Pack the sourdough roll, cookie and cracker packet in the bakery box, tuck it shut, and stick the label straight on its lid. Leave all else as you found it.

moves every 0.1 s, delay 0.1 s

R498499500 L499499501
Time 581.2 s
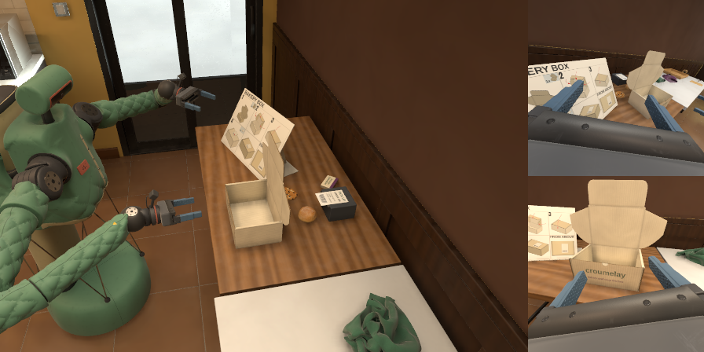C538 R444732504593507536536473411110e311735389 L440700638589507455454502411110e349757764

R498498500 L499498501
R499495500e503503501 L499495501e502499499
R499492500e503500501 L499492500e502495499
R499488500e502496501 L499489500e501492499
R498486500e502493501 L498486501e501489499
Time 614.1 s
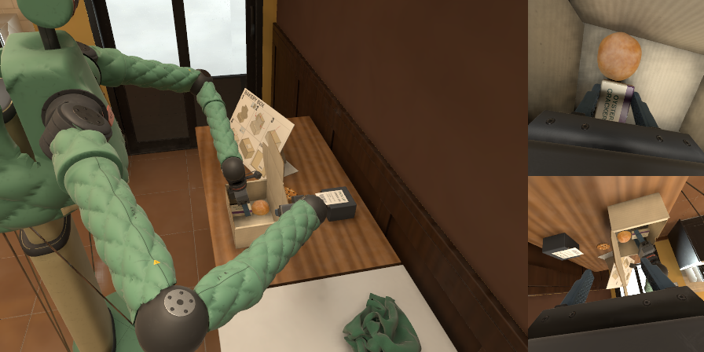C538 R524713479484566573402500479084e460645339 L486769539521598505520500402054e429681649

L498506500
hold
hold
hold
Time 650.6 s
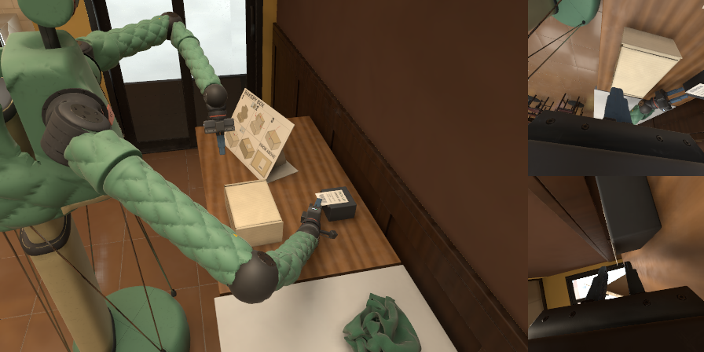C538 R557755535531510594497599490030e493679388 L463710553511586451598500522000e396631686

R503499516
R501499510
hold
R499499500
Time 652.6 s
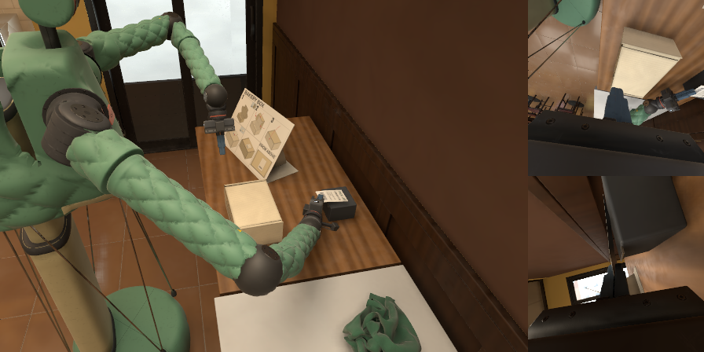C538 R559750542531510595497600491000e495678392 L463710553511586451598500522000e396631686

R496468500500499501500
R493469498501499503500
R486468493503498509500
R476469489506497515500
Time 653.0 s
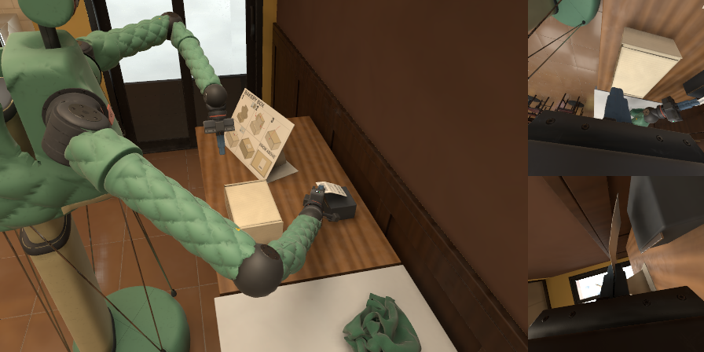C538 R558738541530510595493599492000e495673388 L463710553511586451598500522000e396631686

R469471485508499519500
R463474483509500522500 L501500499
R459477483508501522500 L513506498
R457481486505503520500 L527512497e523506489
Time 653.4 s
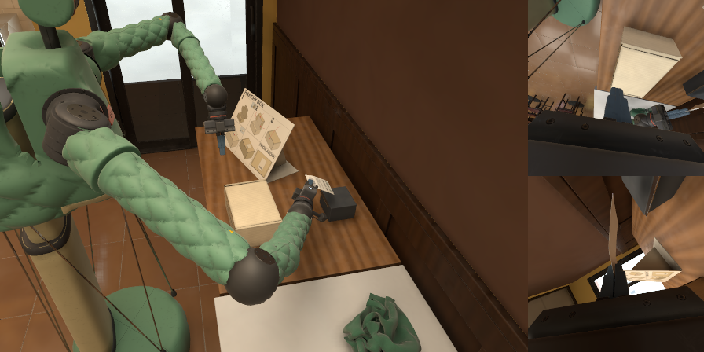C538 R544727534526507596464593503000e492665377 L464711553511586451598500522000e397631686

R456486489502503516500 L534515497500499500500e528507485
R455489491500502512500 L535515497e527508485
R453490492498500509500 L534516497
R450491492496499506500 L534516497
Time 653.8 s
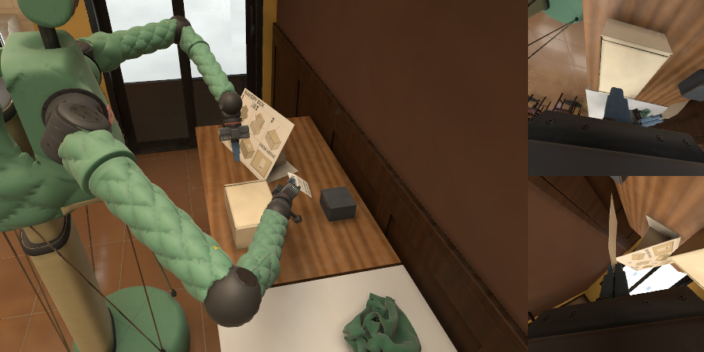C538 R525722530528511595444583507000e483665366 L479718551511586451597500523000e406634681

R449494492494498505500 L534516497
R449497492493496505500 L532514497
R451501492492494504500e505477496 L518507499
R451504491490494504500 L506502500
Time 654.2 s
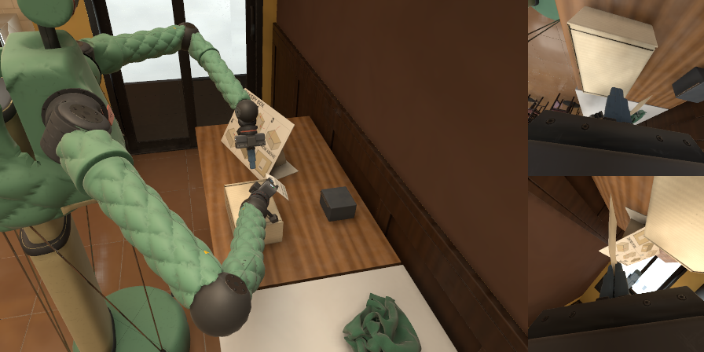C538 R505721526523521595438578498000e477661358 L493724549511586451597500523000e416639675

R460504492491495503500
R471504494493495502500
R484502497496497502500
hold
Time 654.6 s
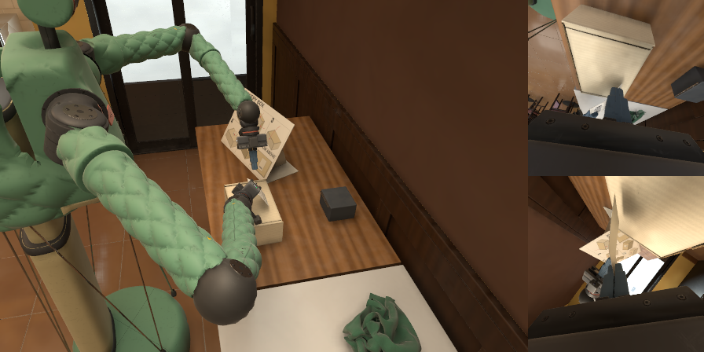C538 R490723522516533593435575485000e480650358 L494725549512586451597500523000e417639674

hold
hold
hold
hold
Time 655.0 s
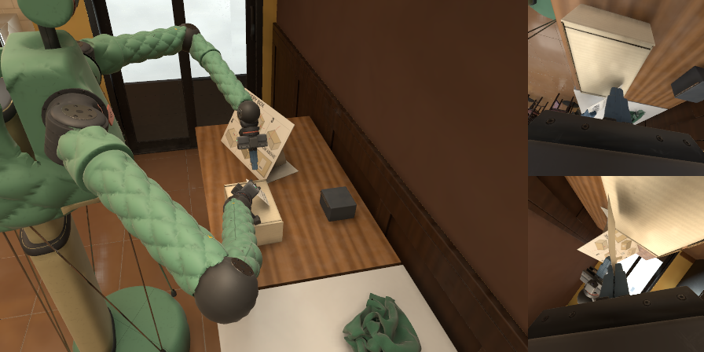C538 R490723522515533593434574484000e481649358 L494725549512586451597500523000e417639674

hold
R498499502
R498499502
hold
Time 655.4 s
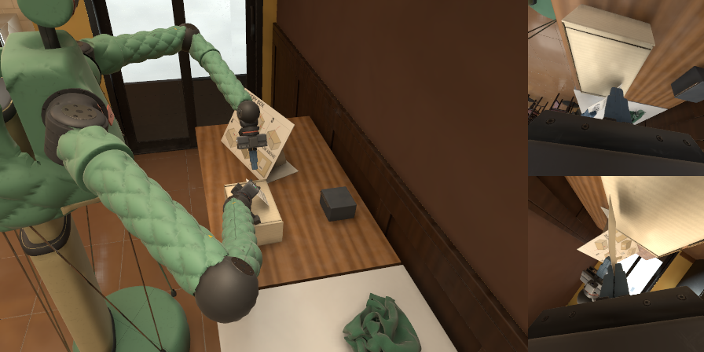C538 R489723523515533593434574484000e481649358 L494725549512586451597500523000e417639674

hold
R498502500 L500500496501499500500
R498507500500500499500 L503502491e513502491
R498513499 L506505484e519504486
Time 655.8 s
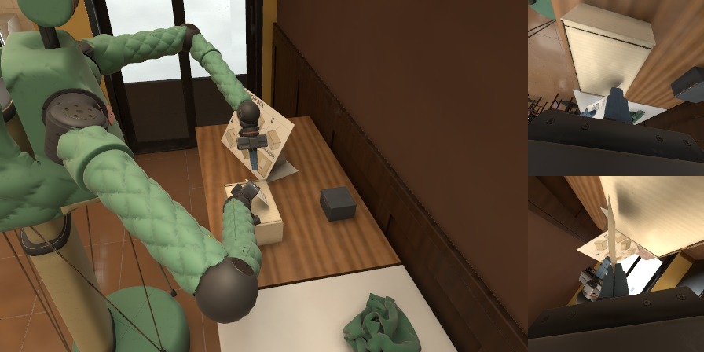C538 R489724522515533593435574484000e481650358 L494725548512587452597500524000e417639674

R498515499 L509508478e523508482
R495514499 L511510472e527510478
R492512499 L512510468e529511475
R491511499 L512513469
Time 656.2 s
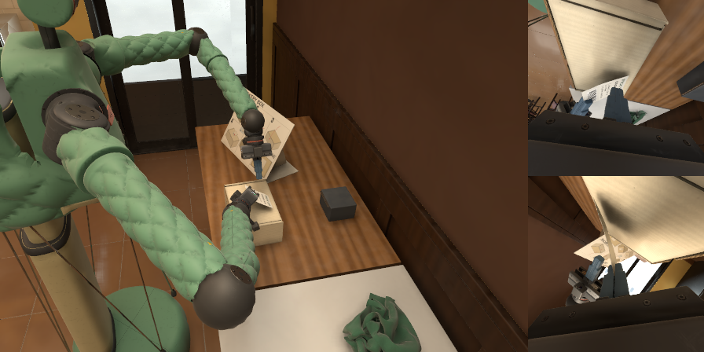C538 R488732522516533593435574484000e479656358 L500730536512587452597500524000e429642664

R491510499 L510517473
R491511500 L507520477
R492509500 L505520481
R494506500 L503519487e512515484
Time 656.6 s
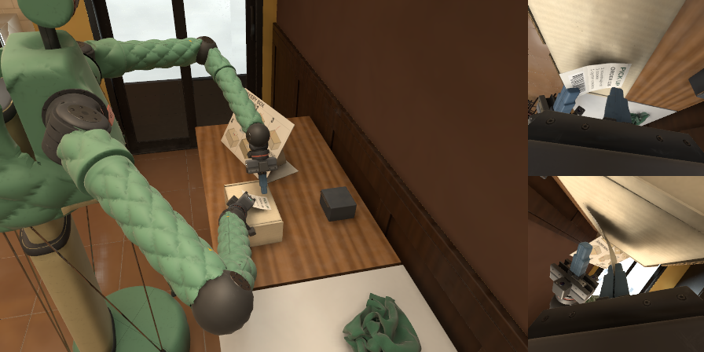C538 R485736521515533593435574484000e478659358 L503737526512587452597500524000e436647657

R496503500 L500517493e508512488
L500514498
L499513500
L498510500
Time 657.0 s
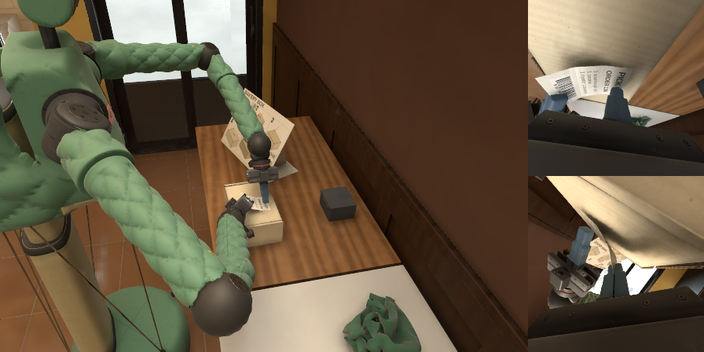C538 R484738521516533593435574484000e478661359 L504745523512587452597500524000e439652652

L498507500
hold
hold
hold
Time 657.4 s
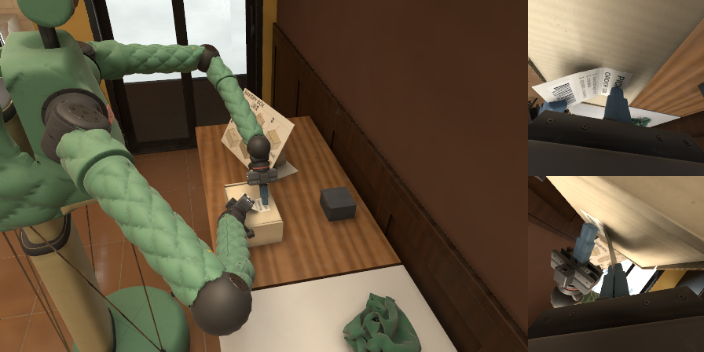C538 R485738521516533593435574484000e478661359 L504747523512587452597500524000e438654652

R497497500500499500513
hold
hold
R498498500500500500500
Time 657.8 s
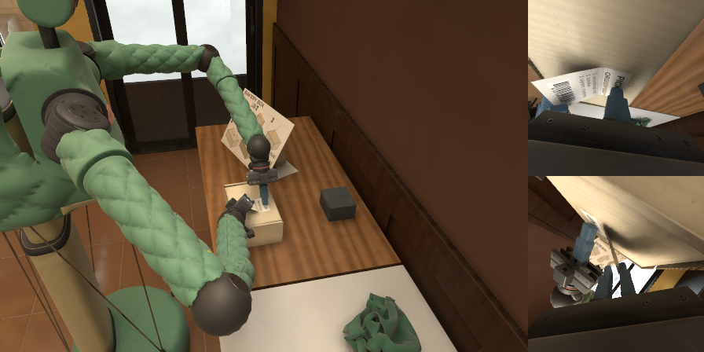C538 R484738521515533593435574484013e478661359 L504747523512587452597500524000e438654652

R496498500
R492496500
R484495498e502497500
R476496495e500497499
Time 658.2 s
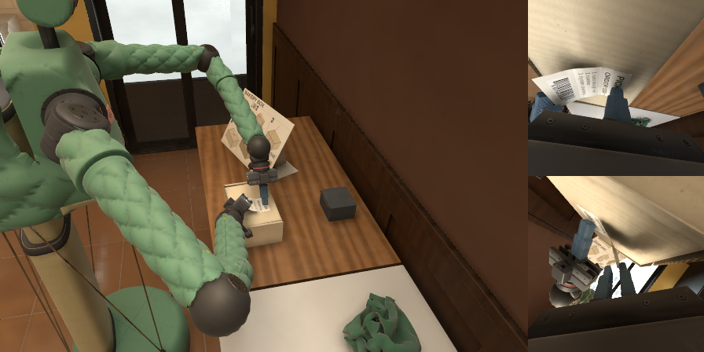C538 R482737520515533593435574484013e477660358 L504747523512587452597500524000e438654652

R468497493
R465498492
R467500493500501498500
R474504495499504494500
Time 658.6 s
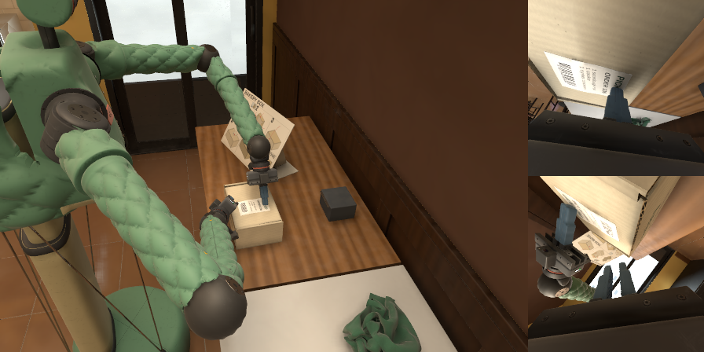C538 R469737517516533593435575484013e476660356 L504747523512587452597500524000e438654652

R484510497498508488500e506513511
R494515500498512483500e509522518
R501518502497514479500e508531523
R503519502497515477500e506537526
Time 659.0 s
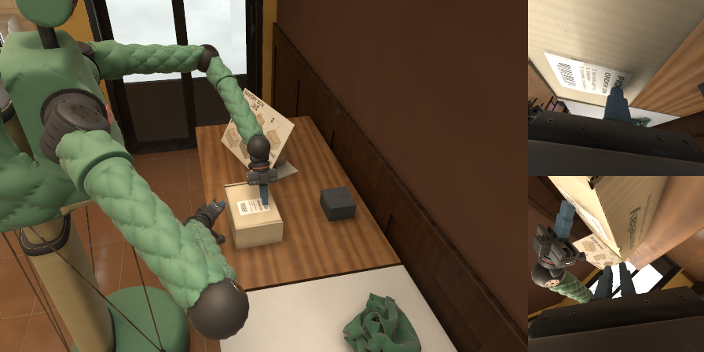C538 R464742516535531589450586490013e477666360 L504747523512587452597500524000e438654652

R503518501497516477500e504540527
R503518501497516477500
R504516501497515479500
R505514501498513482500
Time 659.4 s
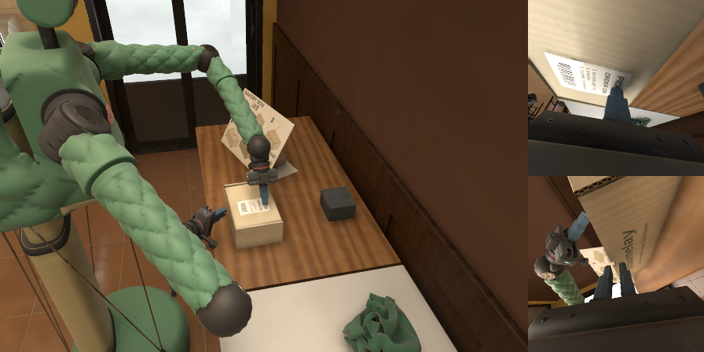C538 R466751516564517575482598493013e477687373 L504747523512587452597500524000e438654652

R506509502498509487500 L498503500
R506503502499505494500 L494503499
R506499502 L489503498
L482503496
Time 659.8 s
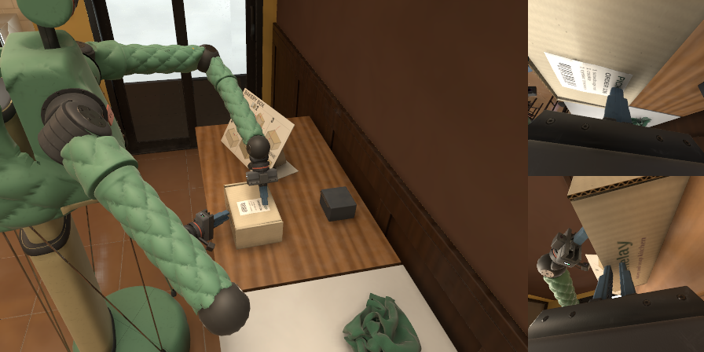C538 R469754517572511569493599492013e477693377 L503747523513587452597499524000e438654652

L478503495e499504500
L478503494e499504500
L478503495e498505500
L478503495e498505500
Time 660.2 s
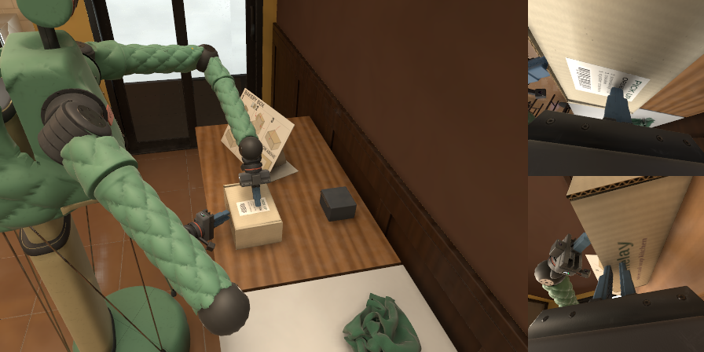C538 R469753517572510569493599493013e477693377 L496747521513587452597499524000e437654653

L478503495e498506500
L479503494e498506501
L478503494e498507500
L478503494e499506499
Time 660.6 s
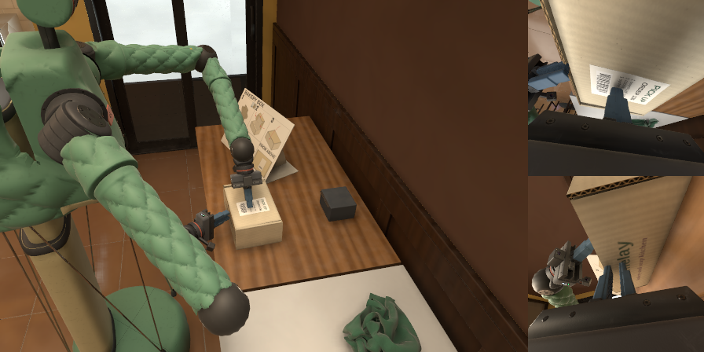C538 R469753517572510569493599493013e477693377 L489747520513587452597499524000e435655655

R499499501 L481499496
R497499500 L487493500
R494499499e503499503 L495483505
R489499498 L504472512
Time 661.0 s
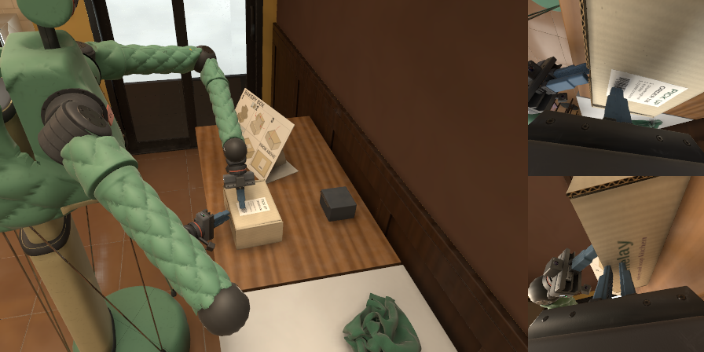C538 R469753517572510568493599493013e476693377 L482746519512587452597500524000e434656656

R488499498 L507471514
R489499499 L506476511
R493499499 L503485506
hold
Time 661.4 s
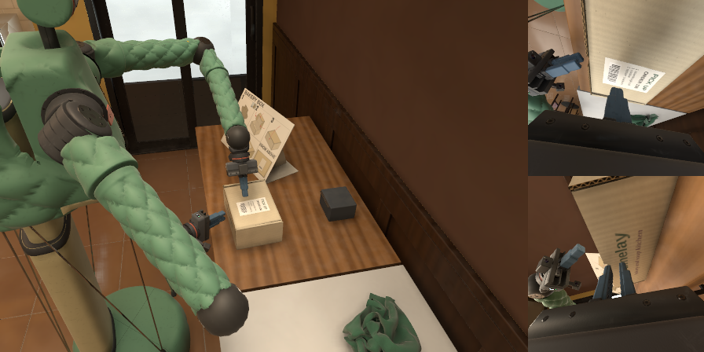C538 R465753516572511569493599492013e476694377 L485735523512587452597500524000e432649660

hold
hold
hold
hold
R499499500
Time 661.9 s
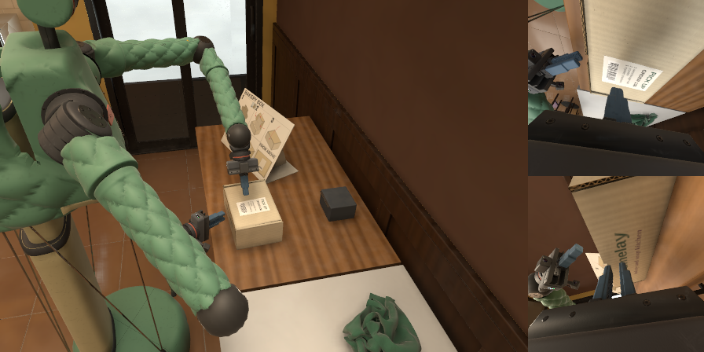C538 R465753516572511569493599493013e476694377 L486735524512587452597500524000e432648660

hold
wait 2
R498497491500500500540 L491484514500500500540e491488510
R498493480500500500540 L484469527500500500540e478476524
R497489469500500500540 L481463532500500500540e472476527
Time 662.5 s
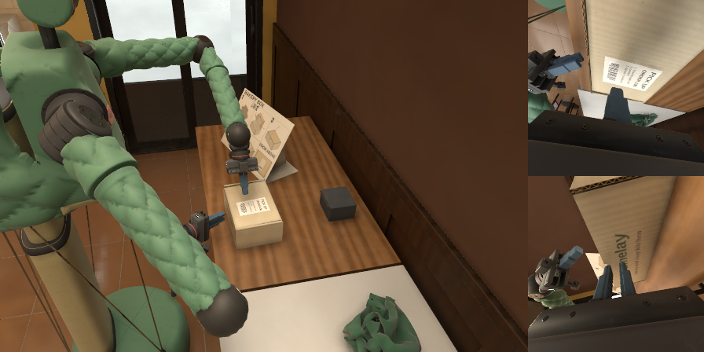C538 R465753514572511569492599493013e475693376 L485733526512587452597500524000e430645662

R498486461500500500540 L480464532500500500540e469476528
R502483457500500500540 L481464531500500500540
R506480455500500499540e485457459 L482464531500500500540
R509477453500500499535e481452458 L482465532500500500539
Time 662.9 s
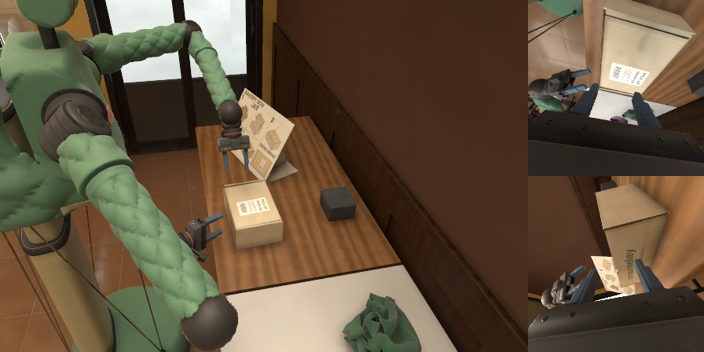C538 R464748498572511568492599492075e470681361 L477717539512587452597500524071e417634674

R511474454e476449457 L483467530
R511474455e471449458 L489480518
R511474455e468448460 L495492507
R509479464
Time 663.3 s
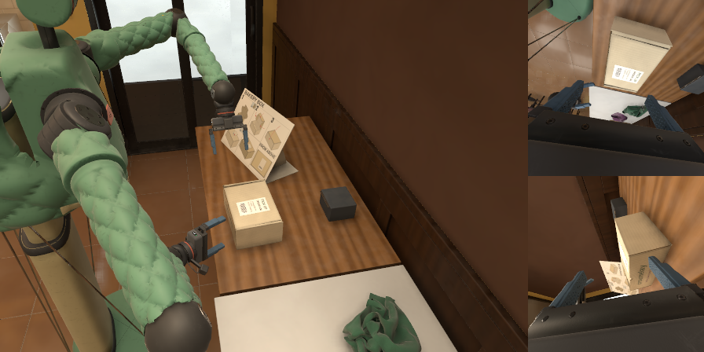C538 R469738478572511568492599492110e458659342 L471705551513587452597499524110e403626683

R506485474
R503491487
hold
hold
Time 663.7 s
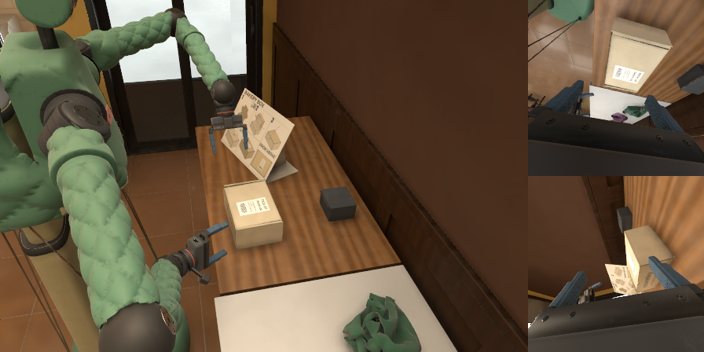C538 R472731466572511568492599492110e448646332 L471705551512587452597500524110e403627683

hold
R498499500
hold
R499499500
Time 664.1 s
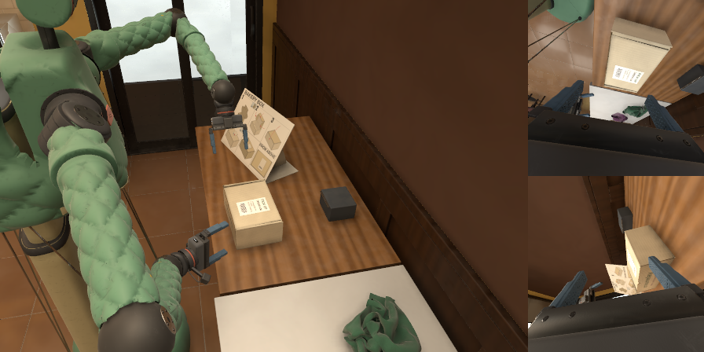C538 R472731466572511568493599492110e448646332 L471705551512587452597500524110e403627683

hold
hold
hold
hold
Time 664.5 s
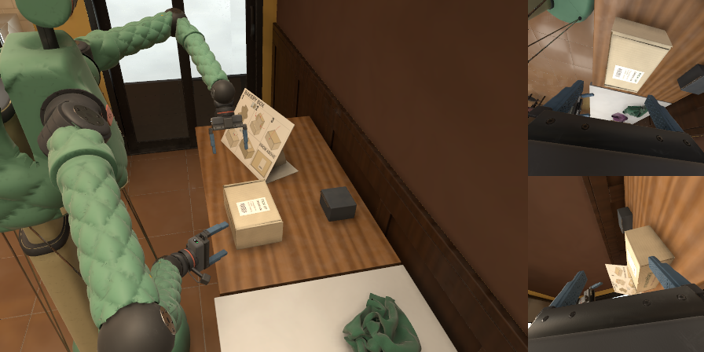C538 R472731466572511568493599492110e448646332 L471705551512587452597500524110e403626683

hold
hold
hold
hold
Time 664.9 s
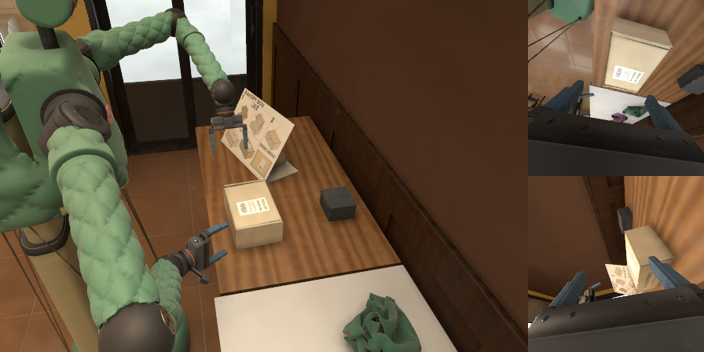C538 R472731466572511568493599492110e448646332 L471705551512587452597500524110e403627683

done
